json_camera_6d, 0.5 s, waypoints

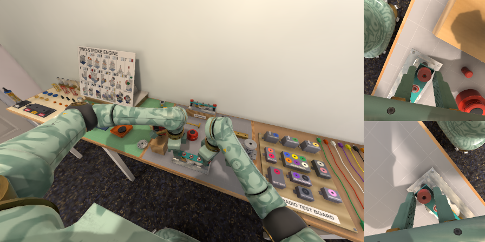R 116 174 532, -1 71 70, -75 46 -47, 30. L -26 136 568, 0 70 71, 8 -71 70, 30. Base. Head 20 45. Camera 560, 0 -71 -71
{"right": {"position": [0.116, 0.174, 0.532], "rotation": [0.657, 0.535, -0.531, -0.753, 0.456, -0.474], "gripper": 0.030}, "left": {"position": [-0.026, 0.136, 0.568], "rotation": [-0.997, -0.059, 0.056, 0.081, -0.707, 0.702], "gripper": 0.030}, "base": [0.000, 0.000, 0.000], "head": [0.349, 0.785]}

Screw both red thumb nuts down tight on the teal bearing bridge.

{"right": {"position": [0.116, 0.172, 0.533], "rotation": [0.971, -0.156, 0.183, 0.240, 0.682, -0.691], "gripper": 0.031}, "left": {"position": [-0.026, 0.136, 0.568], "rotation": [-0.527, 0.599, -0.603, -0.850, -0.375, 0.369], "gripper": 0.030}, "base": [0.000, 0.000, 0.000], "head": [0.348, 0.785]}
